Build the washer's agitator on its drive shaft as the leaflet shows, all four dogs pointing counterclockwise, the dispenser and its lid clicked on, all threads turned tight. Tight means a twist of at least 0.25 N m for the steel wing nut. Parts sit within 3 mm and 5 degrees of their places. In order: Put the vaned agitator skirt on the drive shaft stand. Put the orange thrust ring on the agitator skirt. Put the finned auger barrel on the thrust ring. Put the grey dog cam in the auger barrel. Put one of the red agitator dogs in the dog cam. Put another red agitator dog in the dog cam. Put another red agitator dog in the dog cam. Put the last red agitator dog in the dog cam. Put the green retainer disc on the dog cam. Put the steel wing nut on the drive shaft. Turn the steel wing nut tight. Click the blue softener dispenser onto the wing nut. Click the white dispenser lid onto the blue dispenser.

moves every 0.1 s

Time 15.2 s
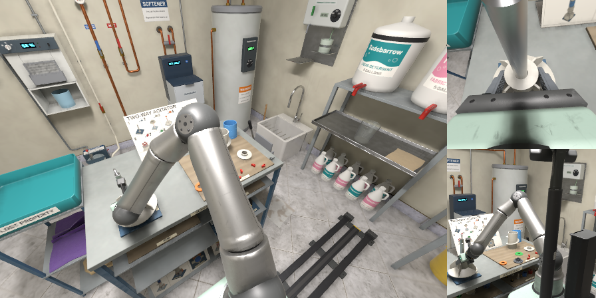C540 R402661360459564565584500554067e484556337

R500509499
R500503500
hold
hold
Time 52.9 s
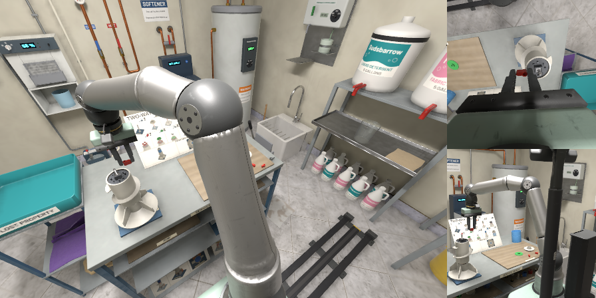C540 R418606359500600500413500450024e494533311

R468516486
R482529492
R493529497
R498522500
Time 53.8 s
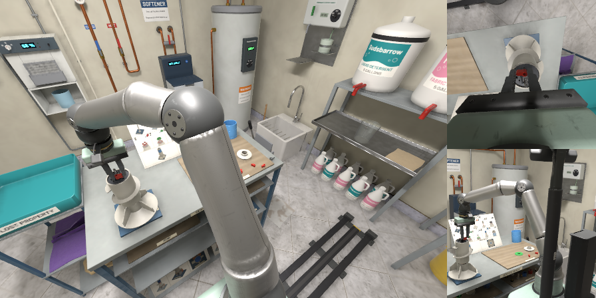C540 R408618354499600500413500450024e487538315

R501502500499499499500
R501504500
R500505501
R500505500
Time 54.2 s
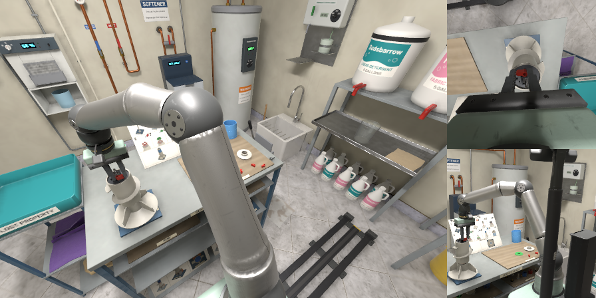C540 R408620355500600500414500450024e486538316

R500506500
R500506500
R500506500
R500505500500500500510
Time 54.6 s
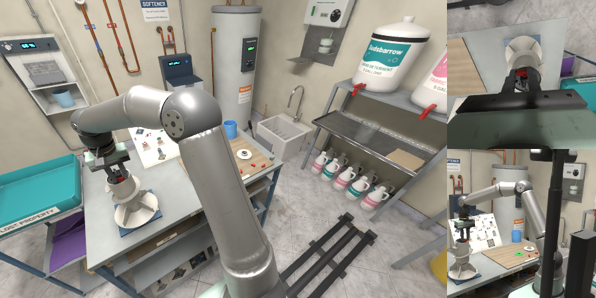C540 R408623354500600500414500450024e486539316

R500502500500500500505
hold
R500500500
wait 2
R500485500
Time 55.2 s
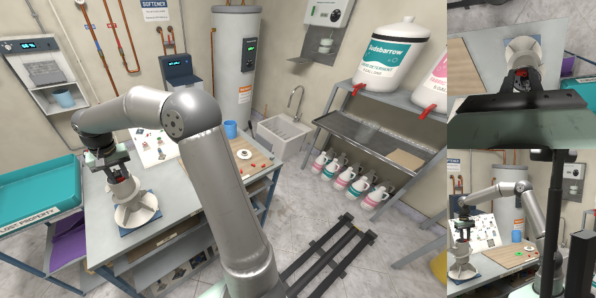C540 R408623354500600500414500450029e486539316

R503470501500502500500
R515468508500508500500
R528475516500515500500
R539488522500518500500e523490493
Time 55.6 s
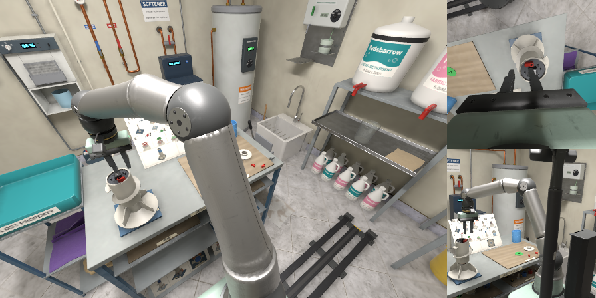C540 R415611358500600500408500461029e491535312

R544499523500518500511
R545507524500517500500
R544511523500517500500
R544514524500518500500
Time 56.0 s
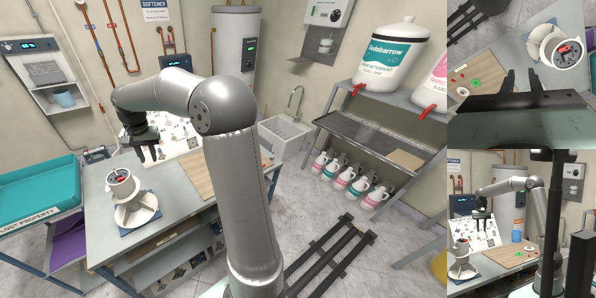C540 R432612367500600500401500484029e500532309

R544515524500518500500
R543516523500517500500
R542517523500517500500
R542518523500518499500
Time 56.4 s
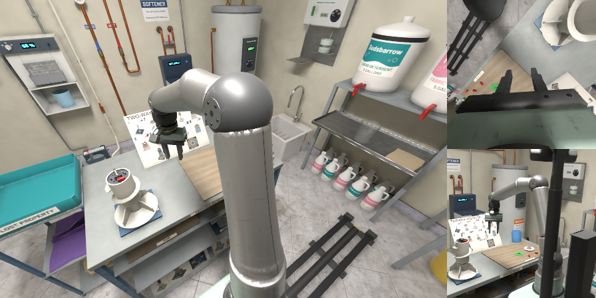C540 R454620379499600500401499515040e505531310

R543519523500518499500
R542520523500518500500
R542522522500518500500e512505514
R541523522500517500500
